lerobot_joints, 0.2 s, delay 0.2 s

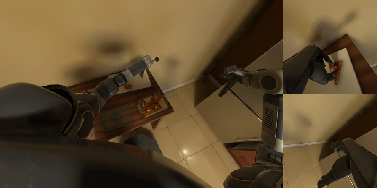R joints 55 58 -54 116 40 -99 32, 491 -260 415, 8 -1 -100, 99 -6 8, 96, tips 15 -12 123, 21 106 124, 4 106 125, -13 107 122, -28 104 102. L joints 15 51 -55 49 4 -74 76, 658 230 162, 0 0 -100, -68 -73 0, 14, tips 15 -27 124, 15 -67 126, 6 -44 74, -10 -40 66, -21 -39 59. Torso joints 683. Base. Head 20 60. Camera 97 22 798, 47 17 -87, 34 -94 0
{"right_j1.pos": 55.5, "right_j2.pos": 58.0, "right_j3.pos": -54.3, "right_j4.pos": 115.8, "right_j5.pos": 40.5, "right_j6.pos": -99.0, "right_j7.pos": 32.0, "right_grip.pos": 100, "right_thumb_x.pos": 15.0, "right_thumb_y.pos": -12.0, "right_thumb_z.pos": 123.1, "right_index_x.pos": 21.1, "right_index_y.pos": 105.7, "right_index_z.pos": 124.2, "right_middle_x.pos": 4.0, "right_middle_y.pos": 106.3, "right_middle_z.pos": 125.3, "right_ring_x.pos": -12.5, "right_ring_y.pos": 106.7, "right_ring_z.pos": 121.6, "right_little_x.pos": -28.1, "right_little_y.pos": 104.4, "right_little_z.pos": 102.2, "left_j1.pos": 15.3, "left_j2.pos": 51.3, "left_j3.pos": -55.1, "left_j4.pos": 48.7, "left_j5.pos": 4.0, "left_j6.pos": -74.4, "left_j7.pos": 76.2, "left_grip.pos": 14, "left_thumb_x.pos": 14.7, "left_thumb_y.pos": -26.8, "left_thumb_z.pos": 124.3, "left_index_x.pos": 15.2, "left_index_y.pos": -67.0, "left_index_z.pos": 125.6, "left_middle_x.pos": 6.4, "left_middle_y.pos": -43.6, "left_middle_z.pos": 73.8, "left_ring_x.pos": -9.9, "left_ring_y.pos": -40.2, "left_ring_z.pos": 66.0, "left_little_x.pos": -21.3, "left_little_y.pos": -38.9, "left_little_z.pos": 59.2, "t1.pos": 683.2, "forward.pos": 0.0, "left.pos": 0.0, "turn_left.pos": 0.0, "pan.pos": 20.1, "tilt.pos": 59.9}

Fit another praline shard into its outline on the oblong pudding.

{"right_j1.pos": 55.5, "right_j2.pos": 58.0, "right_j3.pos": -54.3, "right_j4.pos": 115.8, "right_j5.pos": 40.5, "right_j6.pos": -99.0, "right_j7.pos": 32.0, "right_grip.pos": 100, "right_thumb_x.pos": 14.9, "right_thumb_y.pos": -12.0, "right_thumb_z.pos": 123.1, "right_index_x.pos": 21.1, "right_index_y.pos": 105.6, "right_index_z.pos": 124.3, "right_middle_x.pos": 3.9, "right_middle_y.pos": 106.3, "right_middle_z.pos": 125.3, "right_ring_x.pos": -12.6, "right_ring_y.pos": 106.7, "right_ring_z.pos": 121.6, "right_little_x.pos": -28.2, "right_little_y.pos": 104.3, "right_little_z.pos": 102.2, "left_j1.pos": 14.7, "left_j2.pos": 50.9, "left_j3.pos": -55.1, "left_j4.pos": 47.1, "left_j5.pos": 3.6, "left_j6.pos": -72.8, "left_j7.pos": 76.8, "left_grip.pos": 14, "left_thumb_x.pos": 14.6, "left_thumb_y.pos": -26.7, "left_thumb_z.pos": 124.3, "left_index_x.pos": 15.1, "left_index_y.pos": -66.8, "left_index_z.pos": 125.5, "left_middle_x.pos": 6.3, "left_middle_y.pos": -43.7, "left_middle_z.pos": 74.0, "left_ring_x.pos": -10.0, "left_ring_y.pos": -40.3, "left_ring_z.pos": 66.1, "left_little_x.pos": -21.0, "left_little_y.pos": -39.0, "left_little_z.pos": 59.0, "t1.pos": 683.2, "forward.pos": 0.1, "left.pos": 0.1, "turn_left.pos": 0.0, "pan.pos": 20.1, "tilt.pos": 59.9}
